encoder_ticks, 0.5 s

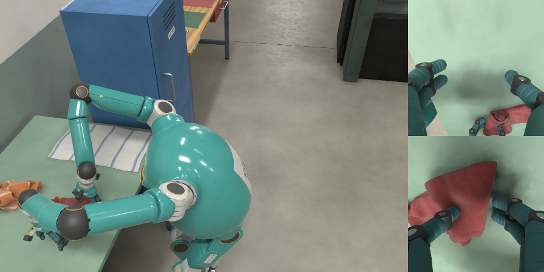R joints 140 38 -124 118 -94 53 136, 446 -81 827, 25 -15 -96, -81 51 -29, 42, tips 0 -30 145, 12 29 147, -12 29 147. L joints 135 58 -114 94 -63 68 18, 533 156 916, -1 0 -100, 83 -56 -1, 79, tips 0 49 145, 12 -47 147, -12 -48 147. Torso joints 409. Base. Camera 52 1077 2128, -9 -75 -66, -99 16 -5
3642,2484,635,3394,976,2656,3599,42,0,-30,145,12,29,147,-12,29,147,3583,2708,753,3122,1326,2821,2256,79,0,49,145,12,-47,147,-12,-48,147,409,0,0,2048

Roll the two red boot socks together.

3639,2476,632,3393,960,2659,3615,25,0,-20,145,12,19,146,-12,18,147,3582,2708,753,3121,1326,2821,2256,80,0,49,145,12,-47,147,-12,-48,147,409,0,0,2048
